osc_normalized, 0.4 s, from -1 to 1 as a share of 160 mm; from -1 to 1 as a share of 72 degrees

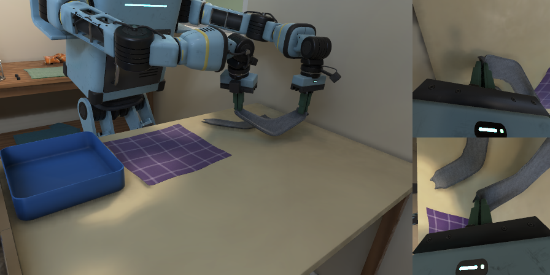R 466 131 919, -8 25 -97, 95 31 0, 3. L 624 291 915, 0 -1 -100, -28 -96 1, 4. Base. Camera 1029 -657 1246, -60 68 -42, 73 68 5

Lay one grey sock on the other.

[0.000, 0.000, 0.000, 0.000, 0.000, 0.000, 0.98, 0.002, 0.001, -0.001, 0.000, 0.000, 0.000, 1.00, -0.230, -0.354, 0.052]
